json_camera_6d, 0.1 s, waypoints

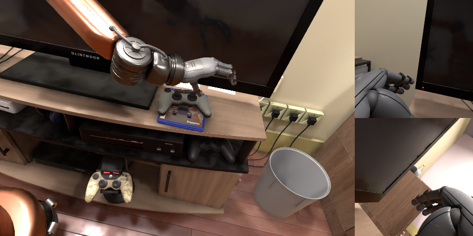R 92 -82 500, 50 44 75, 84 -46 -29, 71, tips 13 -2 104, 18 81 105, 3 81 105, -10 81 102. L -868 -196 419, 68 3 73, 40 82 -41, 81, tips 13 10 103, 18 -89 104, 3 -89 105, -11 -90 102. Camera 934, 12 -72 -68
{"right": {"position": [0.092, -0.082, 0.500], "rotation": [-0.216, -0.771, 0.599, 0.837, -0.462, -0.293], "gripper": 0.071, "thumb": [0.013, -0.002, 0.104], "index": [0.018, 0.081, 0.105], "middle": [0.003, 0.081, 0.105], "ring": [-0.010, 0.081, 0.102]}, "left": {"position": [-0.868, -0.196, 0.419], "rotation": [0.614, -0.575, -0.541, 0.404, 0.817, -0.410], "gripper": 0.081, "thumb": [0.013, 0.010, 0.103], "index": [0.018, -0.089, 0.104], "middle": [0.003, -0.089, 0.105], "ring": [-0.011, -0.090, 0.102]}}

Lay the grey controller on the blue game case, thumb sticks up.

{"right": {"position": [0.090, -0.082, 0.473], "rotation": [-0.229, -0.784, 0.577, 0.739, -0.526, -0.421], "gripper": 0.070, "thumb": [0.013, -0.002, 0.104], "index": [0.018, 0.081, 0.105], "middle": [0.003, 0.081, 0.105], "ring": [-0.010, 0.082, 0.102]}, "left": {"position": [-0.868, -0.196, 0.420], "rotation": [0.614, -0.575, -0.541, 0.404, 0.817, -0.410], "gripper": 0.081, "thumb": [0.013, 0.010, 0.103], "index": [0.018, -0.089, 0.104], "middle": [0.003, -0.089, 0.105], "ring": [-0.011, -0.090, 0.102]}}
